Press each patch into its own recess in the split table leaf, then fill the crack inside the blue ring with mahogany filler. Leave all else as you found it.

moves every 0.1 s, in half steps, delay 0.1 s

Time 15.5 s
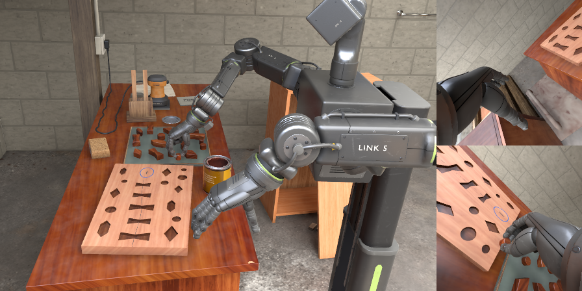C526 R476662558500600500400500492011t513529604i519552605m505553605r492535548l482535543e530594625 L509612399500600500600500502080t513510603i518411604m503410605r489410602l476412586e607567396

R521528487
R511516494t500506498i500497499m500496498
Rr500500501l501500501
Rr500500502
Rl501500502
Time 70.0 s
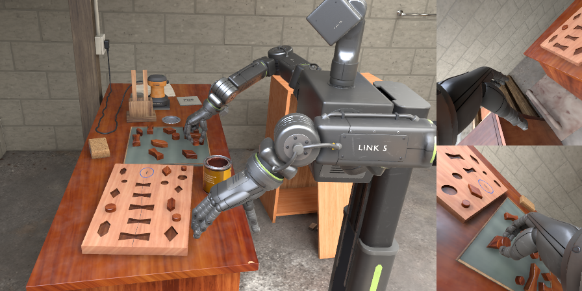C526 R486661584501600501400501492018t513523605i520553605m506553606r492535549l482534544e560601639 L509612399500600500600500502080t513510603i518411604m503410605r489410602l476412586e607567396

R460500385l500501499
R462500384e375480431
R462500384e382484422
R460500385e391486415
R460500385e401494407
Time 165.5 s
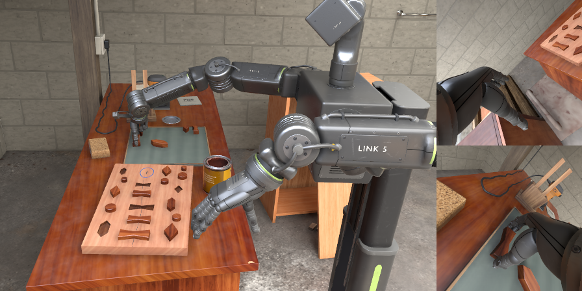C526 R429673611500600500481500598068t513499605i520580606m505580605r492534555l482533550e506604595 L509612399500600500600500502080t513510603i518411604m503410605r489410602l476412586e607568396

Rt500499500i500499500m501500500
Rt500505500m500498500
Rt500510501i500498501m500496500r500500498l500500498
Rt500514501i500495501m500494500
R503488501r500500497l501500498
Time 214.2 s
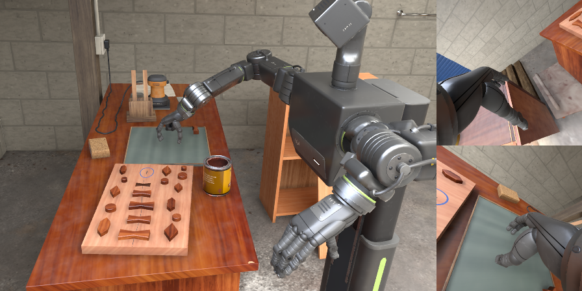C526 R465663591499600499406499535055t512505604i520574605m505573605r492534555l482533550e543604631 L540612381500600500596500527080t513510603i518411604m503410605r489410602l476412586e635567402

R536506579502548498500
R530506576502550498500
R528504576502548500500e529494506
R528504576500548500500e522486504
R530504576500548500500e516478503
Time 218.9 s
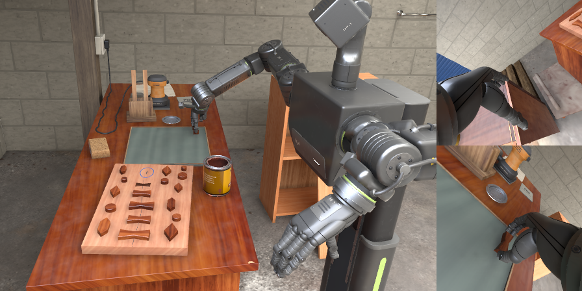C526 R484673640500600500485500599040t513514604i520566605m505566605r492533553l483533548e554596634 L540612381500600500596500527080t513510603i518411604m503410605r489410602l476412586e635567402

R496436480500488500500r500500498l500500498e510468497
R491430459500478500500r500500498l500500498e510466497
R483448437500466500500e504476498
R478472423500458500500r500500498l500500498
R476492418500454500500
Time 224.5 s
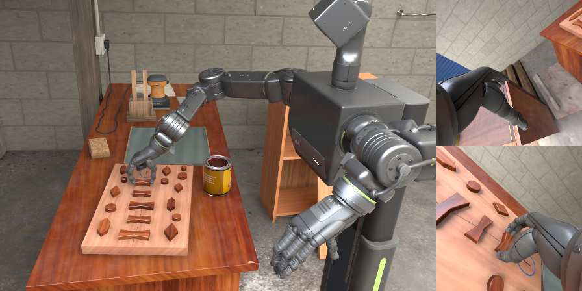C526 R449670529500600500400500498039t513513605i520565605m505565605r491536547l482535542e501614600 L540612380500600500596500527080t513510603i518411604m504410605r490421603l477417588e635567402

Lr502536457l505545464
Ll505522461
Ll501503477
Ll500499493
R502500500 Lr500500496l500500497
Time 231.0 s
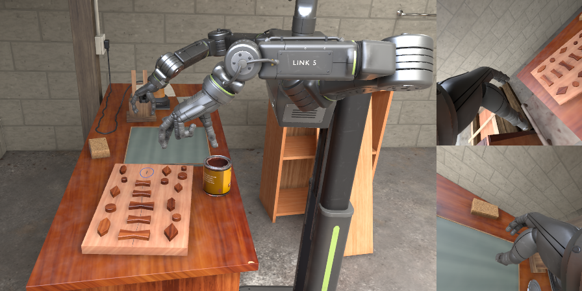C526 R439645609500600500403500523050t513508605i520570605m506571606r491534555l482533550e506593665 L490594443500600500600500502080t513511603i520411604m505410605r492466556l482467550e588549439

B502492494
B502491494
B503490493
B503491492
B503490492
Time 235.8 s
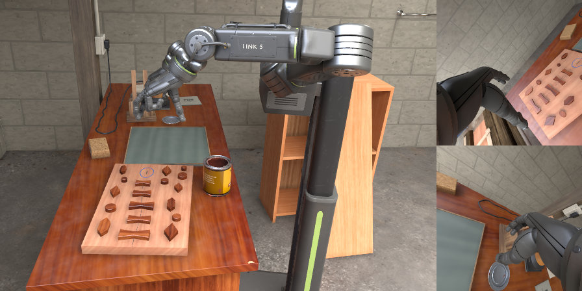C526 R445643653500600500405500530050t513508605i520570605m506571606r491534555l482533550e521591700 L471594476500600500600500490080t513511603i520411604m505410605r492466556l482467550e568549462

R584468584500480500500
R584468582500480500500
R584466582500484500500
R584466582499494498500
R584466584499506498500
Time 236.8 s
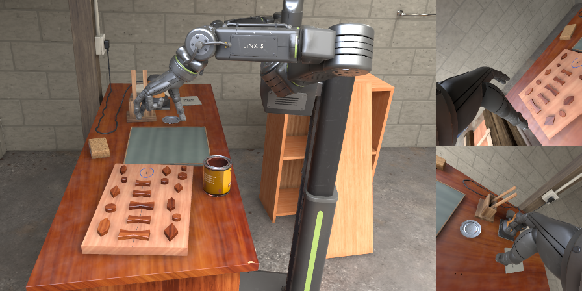C526 R481629688499600500404499528050t513508605i520570605m506571606r491534555l482533550e574580708 L471594477500600500600500490080t513511603i520411604m505410605r492466556l482467550e568549462

R572472572499534498500
R559476558501528497500
R543482544502520499500
R525490525
R512496512500506500500
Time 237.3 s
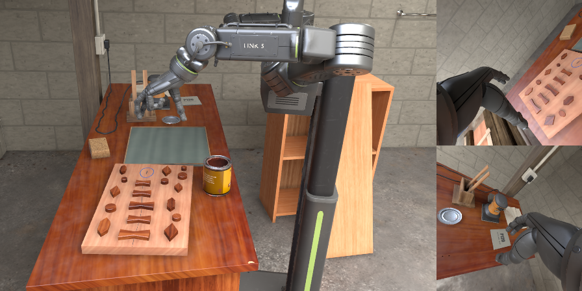C526 R495623703500600500413500550050t513508605i520570605m506571606r491534555l482533550e590578703 L472594477500600500600500490080t513511603i520411604m505410605r492466556l482467550e568549462

hold
hold
R500500500
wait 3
R499500498
hold
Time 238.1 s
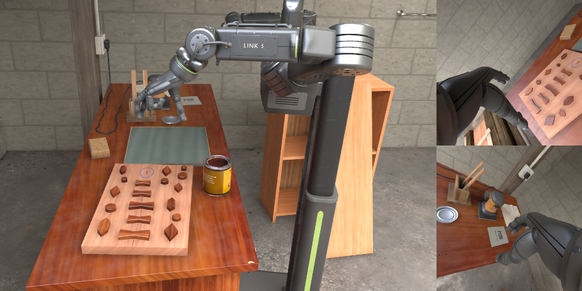C526 R496623704500600500415500552050t513508605i520570605m506571606r491534555l482533550e592578702 L472594477500600500600500490080t513511603i520411604m505410605r492466556l482467550e568549462

hold
hold
B500499499
B498492495
B495480487
B492466477
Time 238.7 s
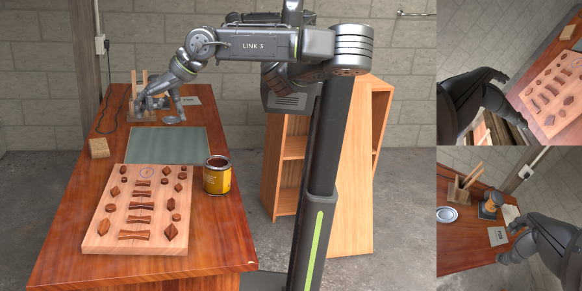C526 R497623705500600500415500553050t513508605i520570605m506571606r491534555l482533550e592578703 L471594477500600500599500490080t513511603i520411604m505410605r492466556l482467550e568549463

B490454469
B487447464
B486444462
B487445463
B489451467
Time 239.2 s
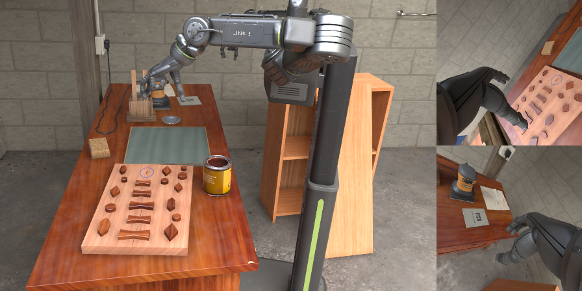C526 R520624736500600499421500562050t513508605i520570605m506571606r491534555l482533550e615578722 L469594514500600500598500479080t513511603i520411604m505410605r492466556l482467550e564549487

B491462473
B494475482
B497488492
B503492493
B511485485
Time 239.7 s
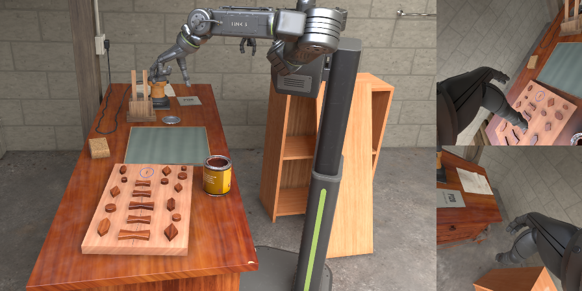C526 R540623757499600499427500568050t513508605i520570605m506571606r491534555l482533550e632578735 L471593539500600500596500471080t513511603i520411604m505410605r492466556l482467550e562549504

B519473474
B526462465
B531453457
B533448452
B534446450
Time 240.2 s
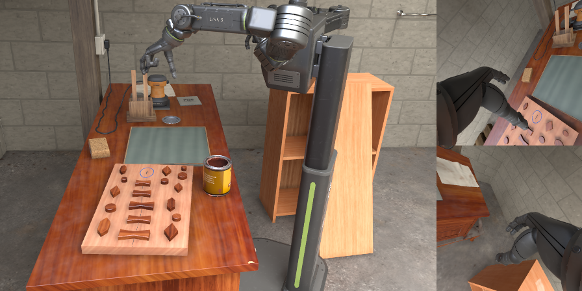C526 R548623777500600500434500575050t513508605i520570605m506571606r491534555l482533550e639578748 L457594567500600500592500461080t513511603i520411604m505410605r492466556l482467550e545548525

B533448452
B531452455
B527460461
B521469470
B513480481
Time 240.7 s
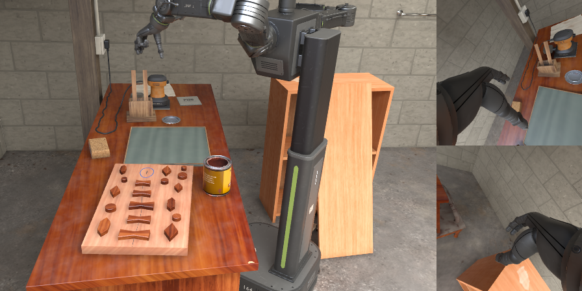C526 R568623812500600500447500585050t513508605i520570605m506571606r491534555l482533550e652578767 L444594621500600500584500446080t513511603i520411604m505410605r492466556l482467550e523549563

B506491492
hold
hold
hold
hold
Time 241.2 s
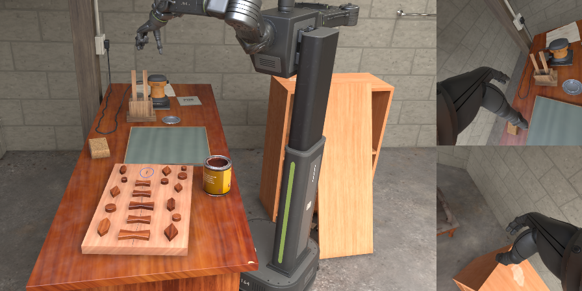C526 R573623817499600500450500587050t513508605i520570605m506571606r491534555l482533550e656578770 L442594630500600500583500444080t513511603i520411604m505410605r492466556l482467550e520549571

hold
hold
hold
hold
hold
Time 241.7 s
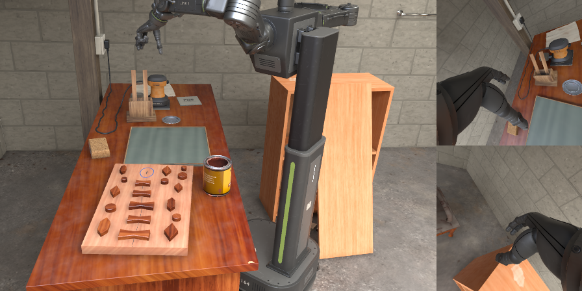C526 R573623819500600500450500587050t513508605i520570605m506571606r491534555l482533550e655578771 L442594631500600500583500443080t513511603i520411604m505410605r492466556l482467550e519549571

hold
hold
hold
L488514516503506502500t500495501i500508501m500506500
L475532531505514506500t500489501i500514501m500511500
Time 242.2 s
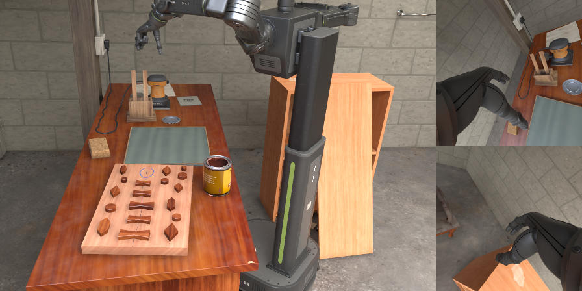C526 R573623818500600500450500587050t513508605i520570605m506571606r491534555l482533550e655578771 L442594631500600500583500444080t513511603i520411604m505410605r492466556l482467550e520549571

L457554553510522510500t500488501i500514501m500512500
L445566566512526511500t500488500i500511500m500512500
L438572576510530510500t500488500i500511500m500512500
L434572581506532505500t500488500i500511500m500512500
L433570583502532501500t500488500i500511500m500512500
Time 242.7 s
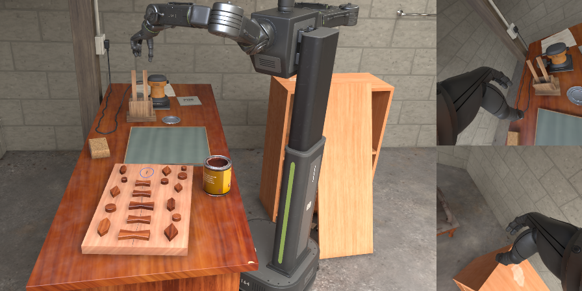C526 R573623818500600500450500587050t513508605i520570605m506571606r491534555l482533550e655578771 L433604642495600506573508432052t513494605i520430606m505428605r492466556l482467550e505557572

L432568584498532496500t500489500i500505500m500510500
L432566584494532491500t500497500i500504500m500505500
L429564585491532486500t500497500m500503500
L432562584487532481500t500498499i500504499m500502499e392638637
L435558587484532478500t501489497i500507498m500506498r500500498l500500498e404580648
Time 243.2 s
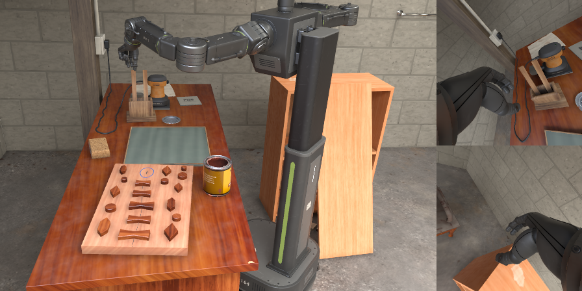C526 R573623818500600500450500587050t513508605i520570605m506571606r491534555l482533550e655578771 L416621661503600505552502415028t513482605i520441606m505441605r492466556l482467550e475595591

L441552586480532476500t500498500i500501500m500501500r500501500l500499500e414526650
L446546582480530473500t500493499i500503500m500503500r500500499l500500499e424484650
L456544574479528470500t499504501i500497501m500497501r500500501l500500501e435446648
L467542563479524470500e448424647
L485542548480520473500e465422638
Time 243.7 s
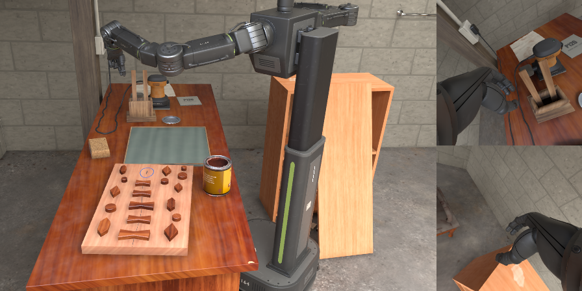C526 R573623818500600500450500587050t513508605i520570605m506571606r491534555l482533550e656578770 L406632677523597490532483407018t513475603i520445605m505444605r492466555l482467549e461596617

L499540532482514477500e477434624
L514532515486508485500i500499500e494458570
L522526504e497478518
L522518496497500498500e501494488
hold
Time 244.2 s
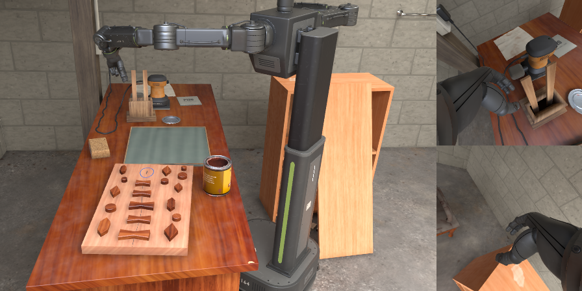C526 R573623819500600500450500587050t513508605i520570605m506571606r491534555l482533550e656577770 L406640685536590476518468407025t512479604i520442605m505442605r492466555l482467550e456584638

hold
hold
hold
hold
hold
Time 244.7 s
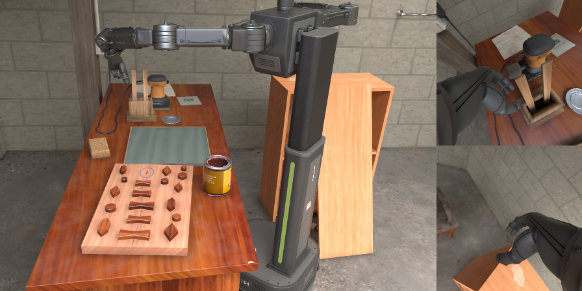C526 R573623818500600500450500587050t513508605i520570605m506571606r491534555l482533550e656577770 L408642684537590476518467407025t512479604i520442605m505442605r492466555l482467550e456584636

L504498495
L504498495
hold
hold
hold
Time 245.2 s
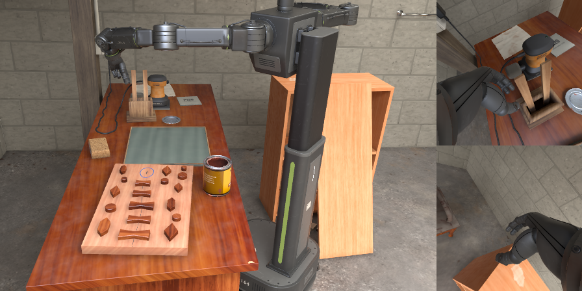C526 R573623818500600500450500587050t513508605i520570605m506571606r491534555l482533550e656577770 L408642684537590476518467407025t512479604i520442605m505442605r492466555l482467550e456584635

L520516492
L534532487
L543540484501502498500
L538534485
L528526488
L517516493
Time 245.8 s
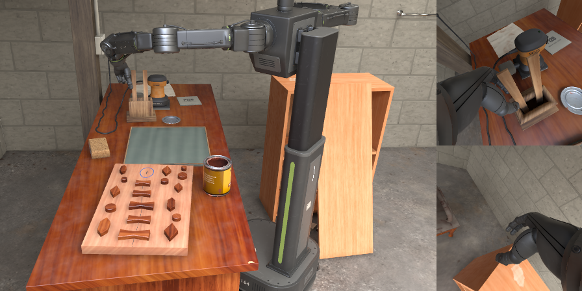C526 R573623818500600500450500587050t513508605i520570605m506571606r491534555l482533550e656577770 L414648682537590475517467407025t512479604i520442605m505442605r492466555l482467550e458586627

L510508497
hold
hold
Lt500498500i500503500m500502500
Lt500496500i500505500m500505500
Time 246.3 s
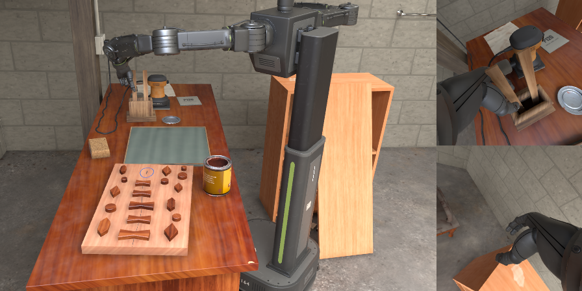C526 R573623818500600500450500587050t513508605i520570605m506571606r491534555l482533550e656577770 L416650681537589476517468407024t512479604i520442605m505442605r492466555l482467550e458586626

Li500505500
Lt500496500i500505500m500505500
Li500505500m500505500
Lt500497500i500505500m500505500
Lt500497500i500506500m500505500
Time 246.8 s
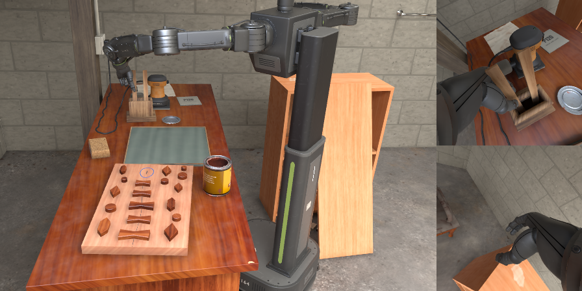C526 R573623818500600500450500587050t513508605i520570605m506571606r491534555l482533550e656577770 L416650681537589476517468407011t512474604i520450606m505450605r492466555l482467550e458586626

Lt500497500i500506500m500505500
Lt500497501i500506500m500505500
Lt500496500m500505500
Lt500497500m500504500
Lt501494498i499504498m500502498
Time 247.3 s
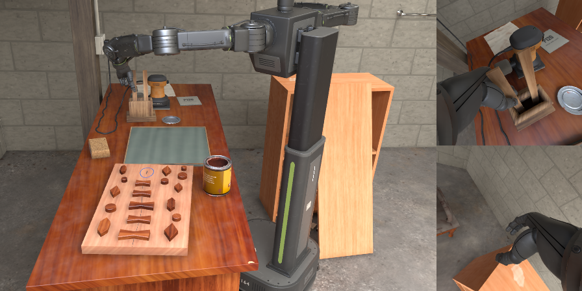C526 R573623818500600500450500587050t513508605i520570605m506571606r491534555l482533550e656577770 L416650681537589476517468407003t512471605i520456606m506456606r492466555l482467550e458586626

Lt501489496i498506497m499504497r500500498l500500498
Lt502484494i498508497m499505496
L501496498i498507497m499506497r500500497l501500498
L501480506i498509497m500507497l501499498
L499458512r500500498
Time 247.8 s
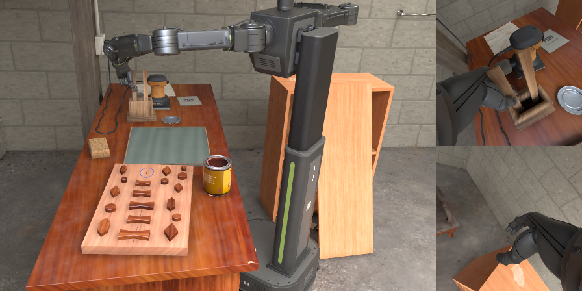C526 R573623818500600500450500587050t513508605i520570605m506571606r491534555l482533550e656577770 L416650681537589476517468407000t512470604i520457606m505456605r492466553l482467548e458586626

L498432520r500500498l500500498
L496416526
L496412529i498507497m498507496r500500498l500500498e497454528
L497416528e498450530
L498432520r500500498l500499498e501454526
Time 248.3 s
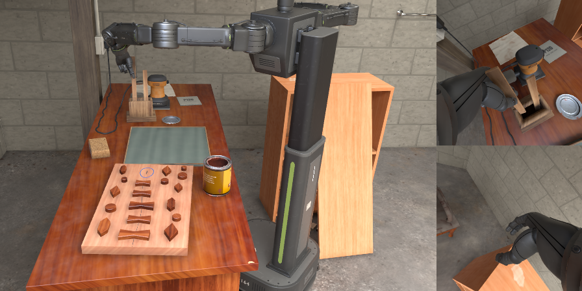C526 R573623818500600500450500587050t513508605i520570605m506571606r491534555l482533550e656577770 L415635687537590476517468407000t512470604i521459605m505456605r492466550l482466545e457580628

L499448514i498505498r500499498e499470522
L500468507e500478517
Le499488512
hold
Lt504484494i498504498r499499499l500499499
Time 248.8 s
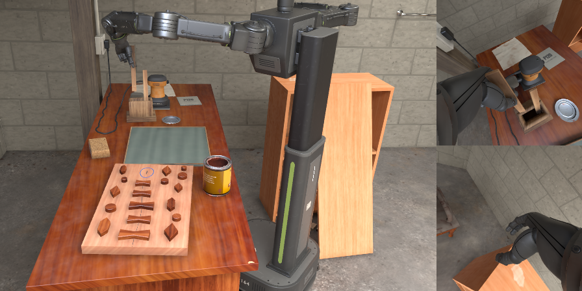C526 R573623818500600500450500587050t513508605i520570605m506571606r491534555l482533550e656578770 L414626690537589476517468407000t511471604i520460605m505456605r492466548l482466543e457573632

hold
hold
hold
B496505506
B490513516
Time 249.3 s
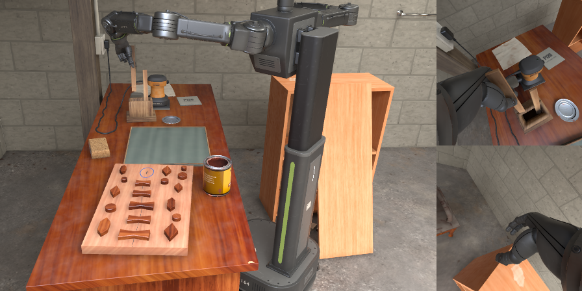C526 R572624818500600500450500587050t513508605i520570605m506571606r491534555l482533550e655577770 L414626689538589475517467407000t511471604i520460605m505456605r491465547l482465543e457573631

L501498491 B482522527
B475531538
B469539547
B463545555
B459548560
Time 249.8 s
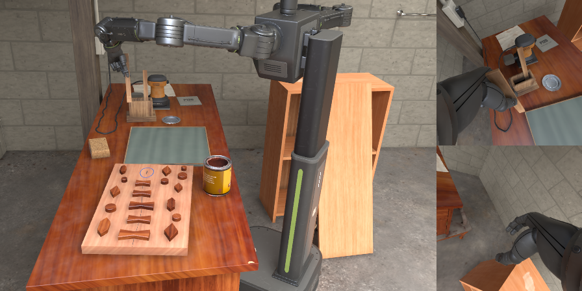C526 R554623793500600500438500578050t513508605i520570605m506571606r491534555l482533550e643577758 L416626642541589481530468410000t511471604i520460605m505456605r491465547l482465543e468573591

B456551564
B456552566
B456551565
B458548561
B462545556
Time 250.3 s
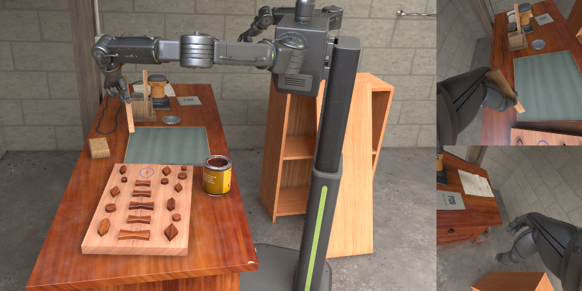C526 R532623750500600500421500562050t513508605i520570605m506571606r491534555l482533550e627577737 L433626571544589492550468420000t511471604i520460605m505456605r491465547l482465543e495573534

B468540549
B474533540
Lt505483494r500499500 B480524530
B488515519
hold
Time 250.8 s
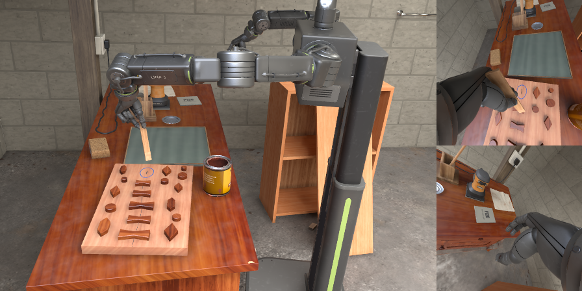C526 R525623724500600500414500551050t513508605i520570605m506571606r491534555l482533550e621577725 L450626534545589498560468427000t512471604i520460605m505456605r491464547l482465543e514573508

hold
hold
hold
hold
hold
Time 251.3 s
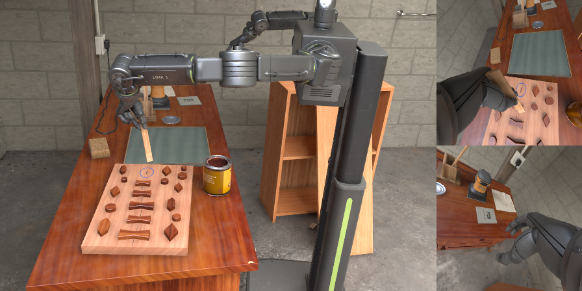C526 R524624724500600499414500551050t513508605i520570605m506571606r491534555l482533550e620577723 L450626534545589497561467427000t512471604i520459605m505457605r491464547l482465543e516573505

hold
hold
hold
L521496502503500501500
L546492503507500501500
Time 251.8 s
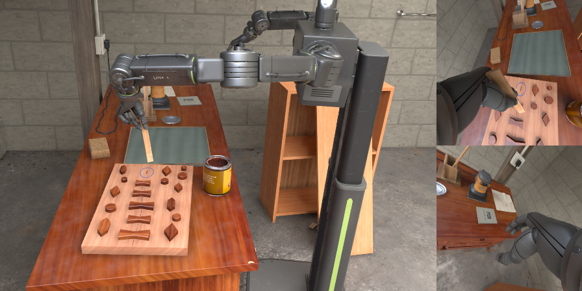C526 R524623724500600500414500551050t513508605i520570605m506571606r491534555l482533550e620577723 L451626533545589497561468427000t512471604i520459605m505456605r491464547l482465543e517573504

L581486505512500503500
L609482507517498503500
L625482509520498504500e603500409
L630480511521498503500
L631482513521500503500
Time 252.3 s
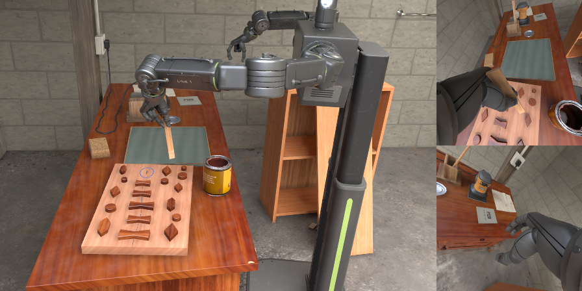C526 R525623723500600500414500551050t513508605i520570605m506571606r491534555l482533550e620577723 L470623535542591506562476425000t512471604i520459605m505457605r491464547l482465543e531572489

L627484514521500502500
L613492512516500501500
L597502510511500499500
L572510509
L551512505
